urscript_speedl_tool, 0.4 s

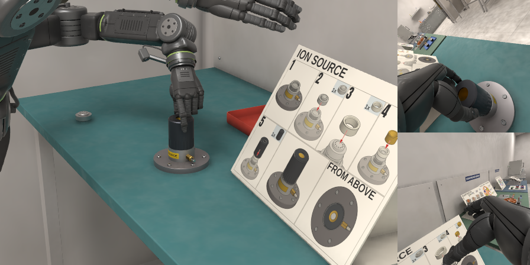R 107 188 967, 67 58 46, 68 -24 -70, 81, tips 13 -10 103, 18 89 104, 3 90 105, -11 90 102, -24 88 86. L -39 481 1285, 0 100 0, -23 0 97, 32, tips 13 -9 104, 12 -71 105, 5 -37 59, -8 -33 53, -17 -33 48. Base. Camera 575, 0 37 93, 100 0 0

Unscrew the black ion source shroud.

speedl(in_tool([0.000, 0.000, -0.001, 0.00, 0.00, 0.00]), a=5) # right
rq_move(0) # right
set_thumb([0.000, 0.000, 0.000]) # right
set_index([0.000, 0.000, 0.000]) # right
set_middle([0.000, 0.000, 0.000]) # right
set_ring([0.000, 0.000, 0.000]) # right
set_little([0.000, 0.000, 0.000]) # right
speedl(in_tool([0.001, -0.001, -0.001, 0.00, -0.01, -0.98]), a=5) # left
rq_move(202) # left
set_thumb([0.000, 0.000, 0.000]) # left
set_index([0.000, 0.000, 0.000]) # left
set_middle([0.000, 0.000, -0.004]) # left
set_ring([0.000, 0.000, -0.004]) # left
set_little([-0.001, 0.000, -0.005]) # left
set_base([0.000, 0.000, 0.000])
